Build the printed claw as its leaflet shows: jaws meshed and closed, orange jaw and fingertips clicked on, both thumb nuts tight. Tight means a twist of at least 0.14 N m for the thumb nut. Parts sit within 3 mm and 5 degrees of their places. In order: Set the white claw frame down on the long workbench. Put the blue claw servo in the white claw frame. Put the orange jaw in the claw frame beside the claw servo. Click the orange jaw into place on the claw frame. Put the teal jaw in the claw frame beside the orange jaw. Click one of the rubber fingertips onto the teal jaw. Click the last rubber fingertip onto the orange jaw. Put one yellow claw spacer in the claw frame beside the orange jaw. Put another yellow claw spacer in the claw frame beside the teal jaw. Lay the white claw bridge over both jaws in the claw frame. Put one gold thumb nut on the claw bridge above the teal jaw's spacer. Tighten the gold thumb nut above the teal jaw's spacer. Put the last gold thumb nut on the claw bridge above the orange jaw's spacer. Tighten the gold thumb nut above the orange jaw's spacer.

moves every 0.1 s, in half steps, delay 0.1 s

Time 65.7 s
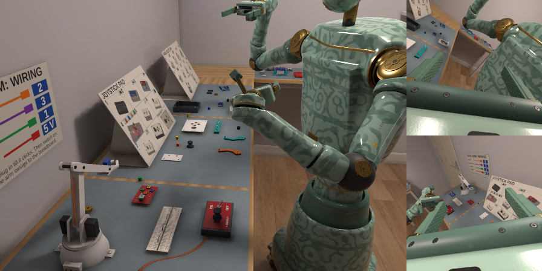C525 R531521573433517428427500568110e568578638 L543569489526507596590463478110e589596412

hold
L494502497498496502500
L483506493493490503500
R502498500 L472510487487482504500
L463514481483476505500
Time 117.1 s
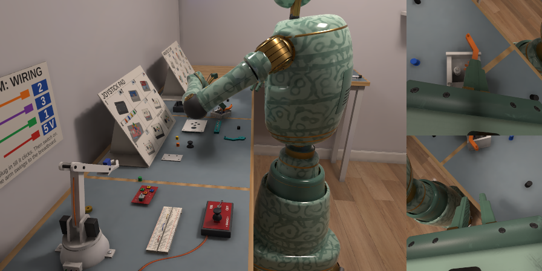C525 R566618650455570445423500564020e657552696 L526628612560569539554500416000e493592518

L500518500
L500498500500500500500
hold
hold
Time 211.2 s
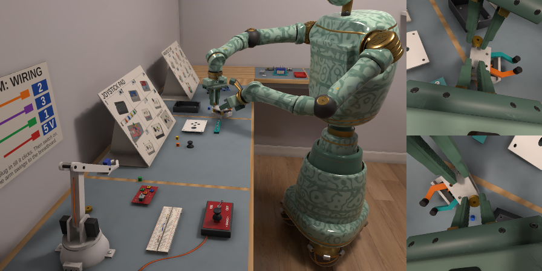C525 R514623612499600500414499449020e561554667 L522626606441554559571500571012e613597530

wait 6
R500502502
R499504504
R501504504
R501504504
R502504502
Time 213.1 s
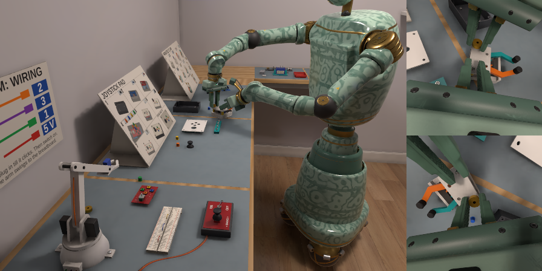C525 R514626612499600500414500449020e561556666 L522626606441554559571500571012e613597530

hold
R500500502500500500500
hold
hold
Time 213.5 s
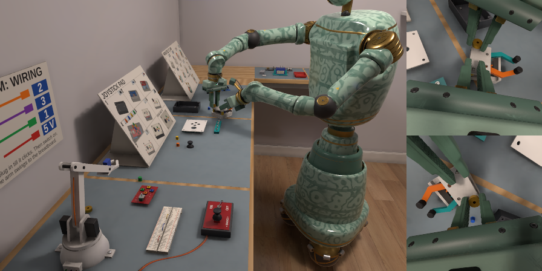C525 R514626612499600500414499449019e561556667 L522626606441554559571500571012e613597530

hold
L500500500
L500506500
L502510500
L502512500
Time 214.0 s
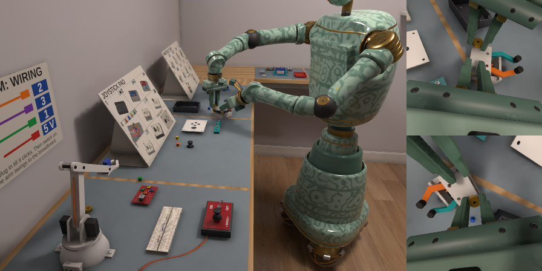C525 R514626612499600500414499449019e561556667 L522627606441554559571500571012e613598530

L502516500
hold
L502516498
hold
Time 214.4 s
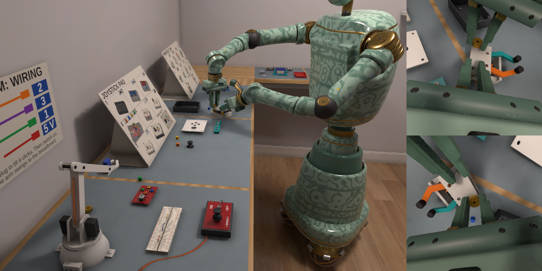C525 R514626612499600500414499449019e561556666 L522627606440553560571501571012e613598531

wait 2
R500500500500506500500 L502518498
R500500500498542500500
R500502500498582500500
R502502500498598500500
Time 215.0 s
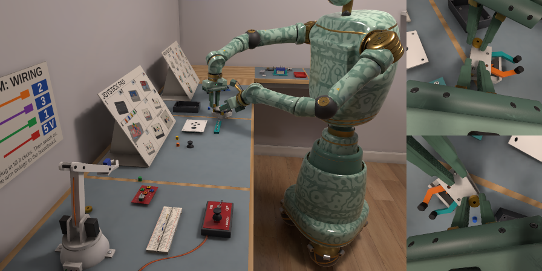C525 R514626613499600500408499461019e561556666 L522627606440553560571501571012e614598531

R502502500498600500500
R502502500498602502500
R500502500498602502500
R500502500498600500500
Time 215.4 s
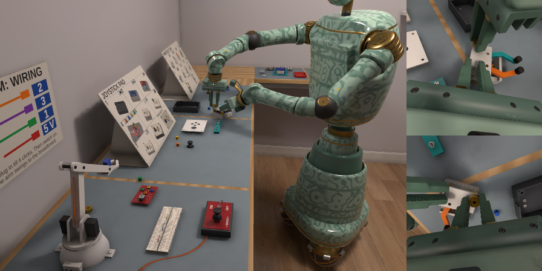C525 R514626613499600500406499535019e561558667 L522627606440553560571501571012e614598531

R502502498498602500500
R502502498498602502500
R502502498498600500500
R502502498498600500500
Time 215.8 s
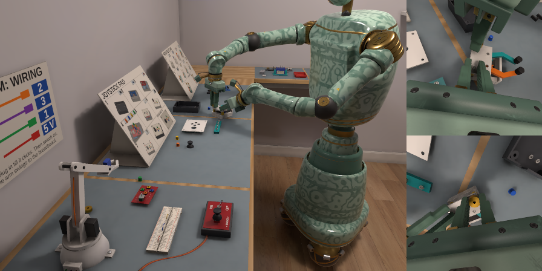C525 R514626613498600500457499590019e561559668 L522627606440553560571501571012e614598531

R502502498498596500500
R502502498498574500500
R503502496498548500500
R503502496498536500500e502514500
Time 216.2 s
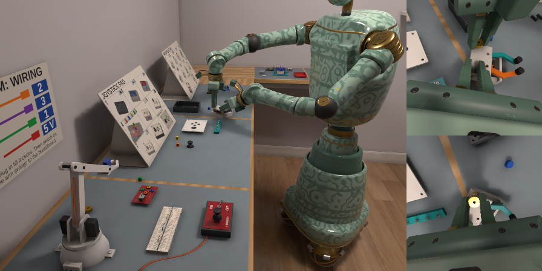C525 R514626613498600501524500597019e562561667 L522627606440553560571501571012e614598531

R503502496498534500500
R503502496498534500500
R501502496498538500500
R501502496498562500500
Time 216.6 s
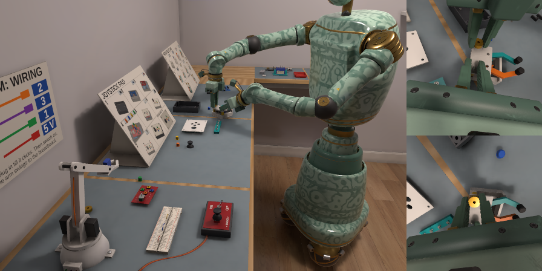C525 R514626613498600501549500587019e562563667 L522627606440553560571501571012e614598531

R501502496496586501500 L500518498
R501502496496598501500
R501502496496600501500
R501502496498602502500
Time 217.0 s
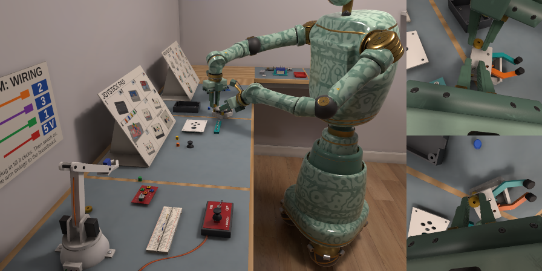C525 R514626613499600501584501554019e562565667 L522627606440553560571501571012e613598531

R501504496498602502500
R501504496498600502500
R501504496496600501500
R501504496496600501500
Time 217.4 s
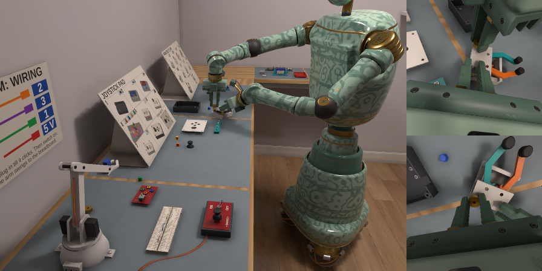C525 R514626613499600501595501470019e563567667 L522627606440553560571501571012e613598531

R500504498498594502500
R500504498498560500500
hold
hold
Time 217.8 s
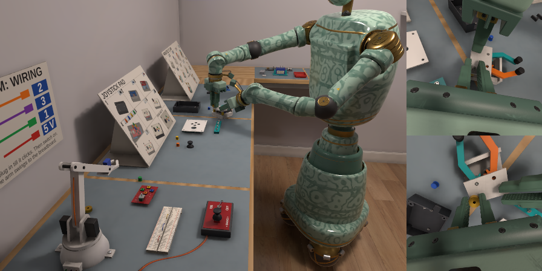C525 R514626613499600501559501420019e564570666 L522627606440553560571501571012e613598531

R500504498500500500500
hold
R498500500
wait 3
R498500500500500500511
hold
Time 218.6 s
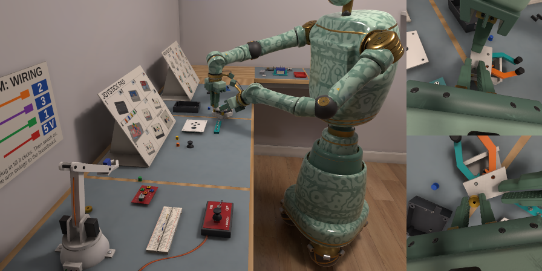C525 R514626613499600501558501419019e564570666 L522627606440553560571501571012e613598531

R500502500500496500500
R500502500500464500500
R498502498500424500500
R498502498500404498500
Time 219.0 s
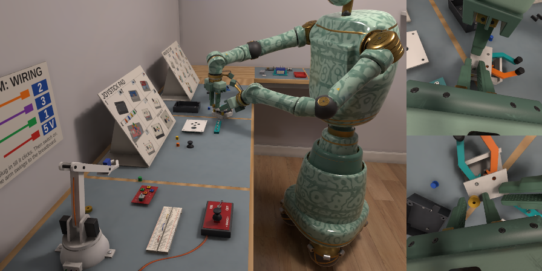C525 R514626613499600501567501426030e564569667 L522627606440553560571501571012e613598531

R500502500502398498500
R498500500502398500500
R498500500500398498500
R498498500500398498500
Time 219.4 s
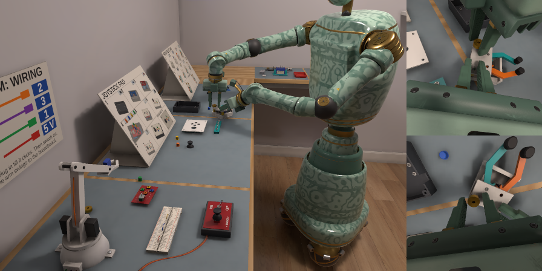C525 R514626613499600501600501493030e563566667 L522627606440553560571501571012e613598531

R500498500502398500500
R500500500502400500500
R498500500502398498500
R498502500502398498500
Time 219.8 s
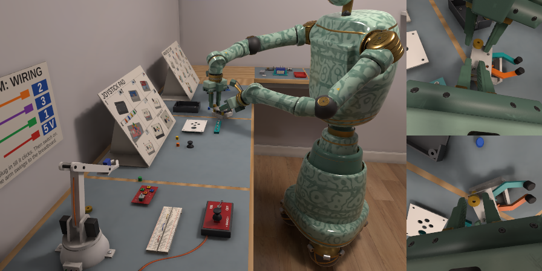C525 R514626613498600500576501566030e562563668 L522627606440553560571501571012e613598531

R498500500500398500500
R500500500500398498500
R500500500502400498500
R498500500502398500500
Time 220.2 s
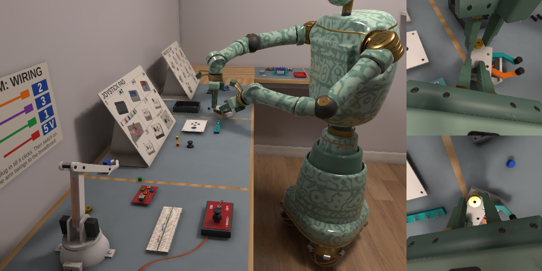C525 R514626613499600500507500600030e562561667 L522627606440553560571501571012e613598531

R498500500500396500500
R500500500502398498500
R500500500502400498500
R498500500500398498500
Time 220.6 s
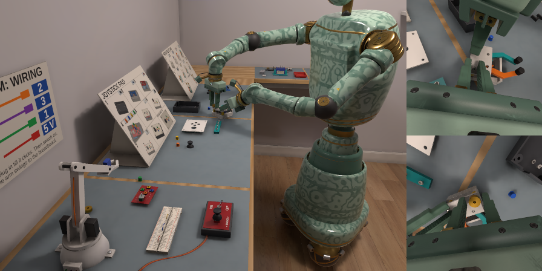C525 R514626613499600500435499576030e561558667 L522627606440553560571501571012e613598531

R498500500500398500500
R498500500502396500500
R500500500502398500500
R500500500502398498500
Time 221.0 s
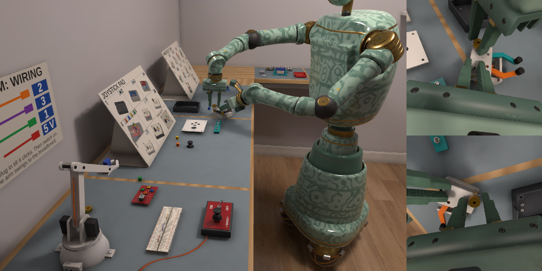C525 R514626613499600500400499507030e561556666 L522627606440553560571501571012e613598531

R500500502502398498500
R498500500502400498500
R498500500502400500500
R498500500500398500500
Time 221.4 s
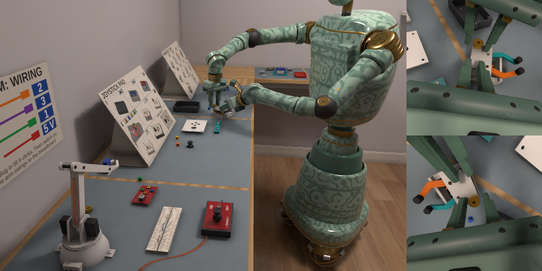C525 R514626613499600500424500435030e561554666 L522627606440553560571501571012e613598531

R500500502502400498500
R500500502502432498500
R498500500500474500500
hold
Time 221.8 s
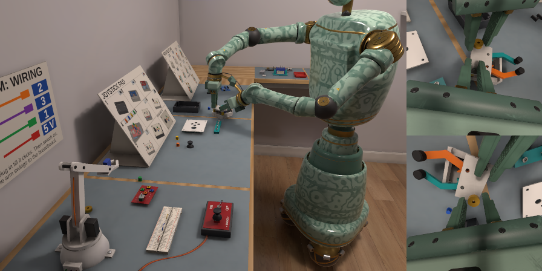C525 R515626613499600500482500402030e561553666 L522627606440553560571501571012e613598531

R500502500500500500469
hold
hold
hold
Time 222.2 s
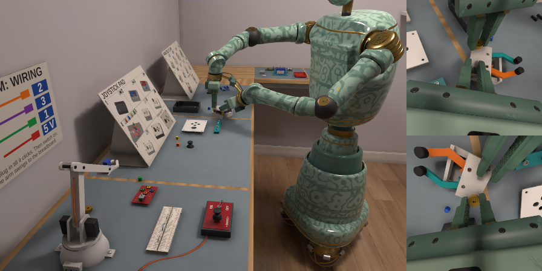C525 R514626613499600500484500401019e561553666 L522627606440553560571501571012e613598531

R500500500500504500500
R500500500500536500500
R500500500498576500500e498512500
R500502500498598500500
R500502500498602500500
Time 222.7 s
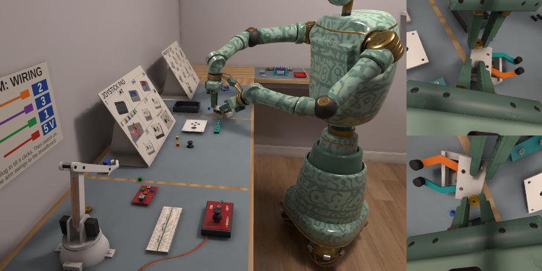C525 R514626613499600500457500410019e561554666 L522627606440553560571501571012e613598531

R500502498498602500500
R500502498496602501500
R500502498496600501500
R498502500496602501500
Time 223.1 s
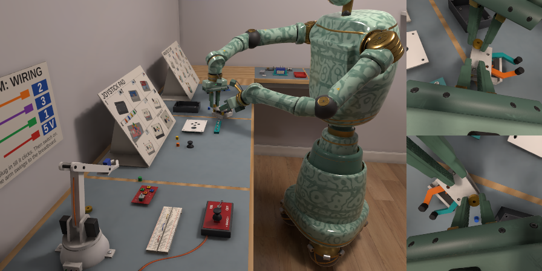C525 R514626613500600501406500467019e561556666 L522627606440553560571501571012e613598531

R498502500498602502500
R498502500498602502500
R498502500498602502500
R498502500498602502500
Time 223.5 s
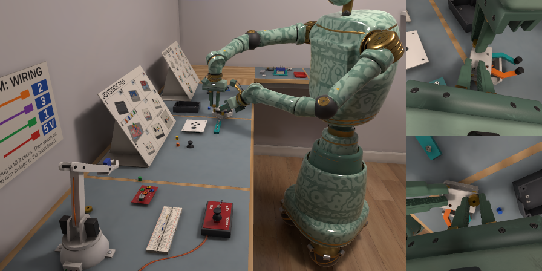C525 R514626613499600500410499544019e561557667 L522627606440553560571501571012e613598531

R498502500498602502500
R498502500498600502500e501518504
R498502500498578500500
R498502500498550500500
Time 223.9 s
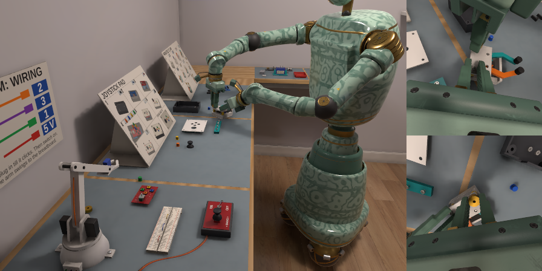C525 R514626613499600500467500594019e562560667 L522627606440553560571501571012e613598531

R498502500500536500500
R498502500498534500500
R500502500498534502500
R500502500500536502500
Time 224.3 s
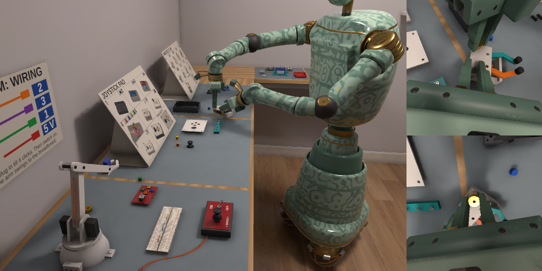C525 R514626613499600500500500600019e562561667 L522627606440553560571501571012e613598531

R500502500500556500500
R500502500498584500500
R500502500498598500500
R500502500498602500500
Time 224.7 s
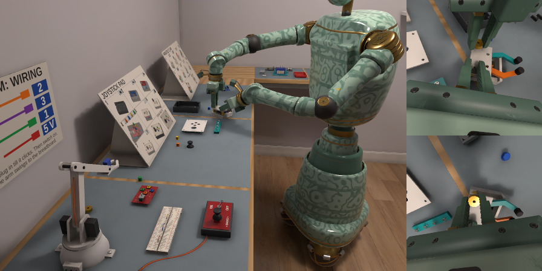C525 R514626613499600500544500590019e562562667 L522627606440553560571501571012e613598531

R500502500498602502500
R500502500498602502500
R500502500498602502500
R500504500498602502500
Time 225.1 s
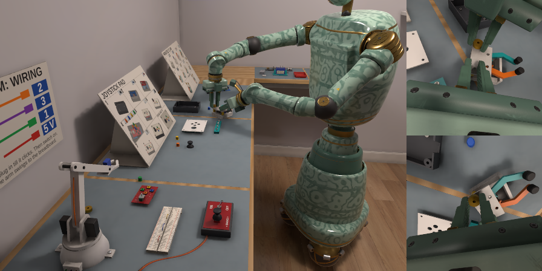C525 R514626612499600501594501533019e562564667 L522627606440553560571501571012e613598531

R500504500498602502500
R500504500498602502500
R500504500498602502500
R502504500498598502500
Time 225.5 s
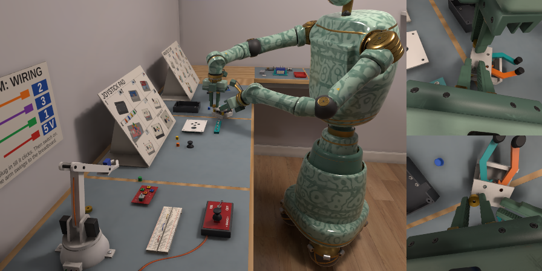C525 R514626612499600501590501456019e563567666 L522627606440553560571501571012e613598531

R502504500498566500500
hold
R502504500500504500500
hold
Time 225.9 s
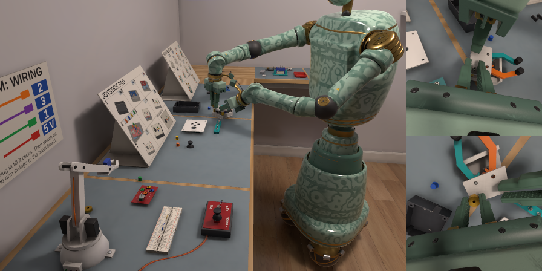C525 R514626613499600501558501419019e563569666 L522627606440553560571501571012e613598531

hold
R500500500500500500500
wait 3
R500500500500500500511
hold
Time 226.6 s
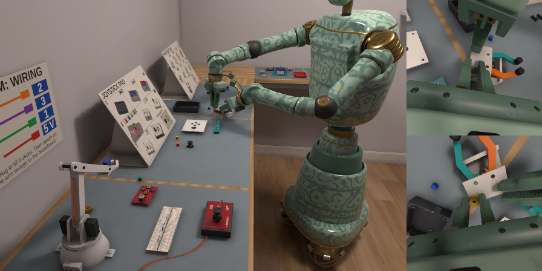C525 R514626613499600501558501418019e563569667 L522627606440553560571501571012e613598531

R498500500500498500500
R498502500500470498500
R500502500500430498500
R500502500500404500500
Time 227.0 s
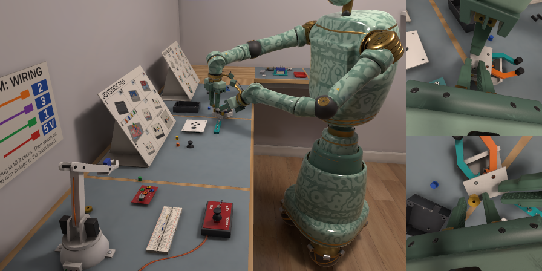C525 R514626612499600501565501424030e563568666 L522627606440553560571501571012e613598531

R498502502500398500500
R498500500502398498500
R498500500502398498500
R498500500502398500500
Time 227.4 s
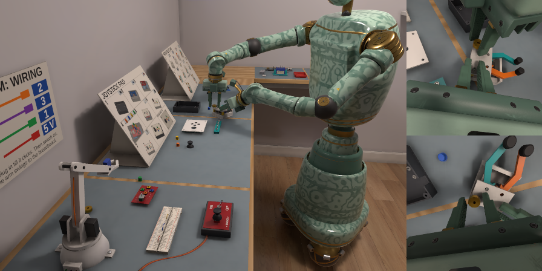C525 R514626613499600500599501489030e563566667 L522627606440553560571501571012e613598531

R500500500502398500500
R498498500502398498500
R498500500502398498500
R498500500500398498500
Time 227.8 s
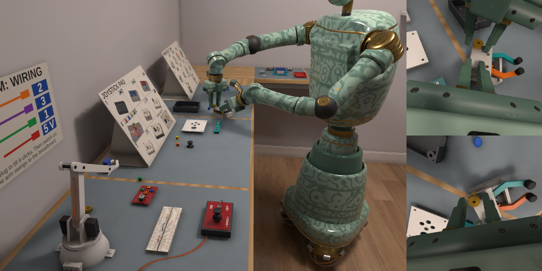C525 R514626613499600501578501562030e562563667 L522627606440553560571501571012e613598531

R500500500500400498500
R500500500500398500500
R500500500502398500500
R498500500502398500500
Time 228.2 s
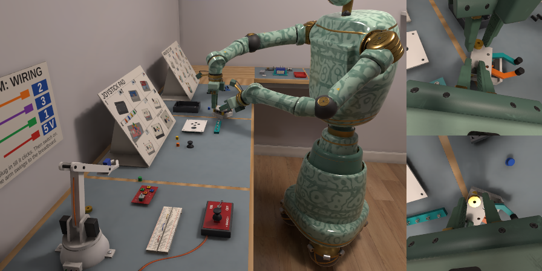C525 R515626612499600500511500599030e562560667 L522627606440553560571501571012e613598531

R498500500502400498500
R498500500502398498500
R500500500500398498500
R500500500500398500500
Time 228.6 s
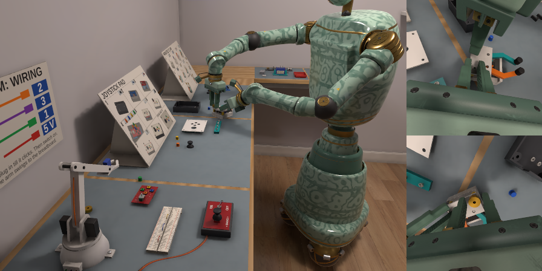C525 R514626612499600500437499578030e561558667 L522627606440553560571501571012e613598531

R498500500502400500500
R498500500502400498500
R498500500502398498500
R500500500502398500500
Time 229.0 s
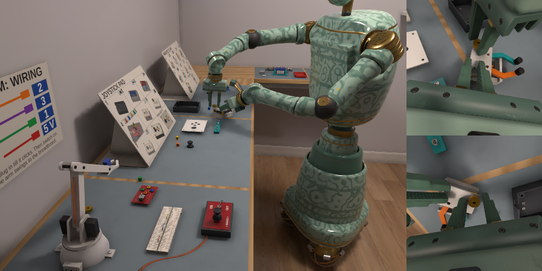C525 R514626612499600500402499521030e561556666 L522627606440553560571501571012e613598531

R500500500500398500500
R498500502502398498500
R498500502502398498500
R500502500502398498500
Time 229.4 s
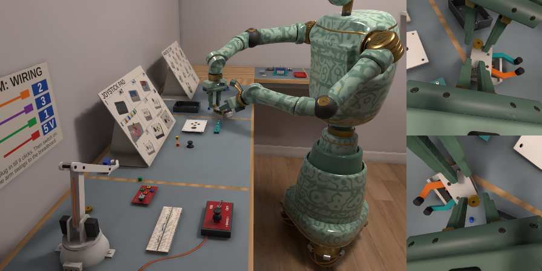C525 R514626613499600500416499445030e561554666 L522627606440553560571501571012e613598531

R500500500502398498500
R498500500502426500500
R498500500500468500500
hold
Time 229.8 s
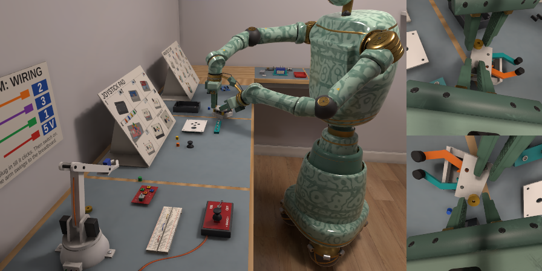C525 R514626613499600501481500402030e561553665 L522627606440553560571501571012e613598531

R500500500500500500469
R500500500500502500500
hold
hold
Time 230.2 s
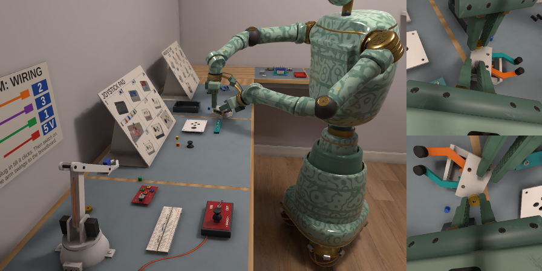C525 R514626613499600500484500401020e561553665 L522627606440553560571501571012e613598531

hold
R500500500500528500500
R500500500498570500500
R500502500498594500500e500514502
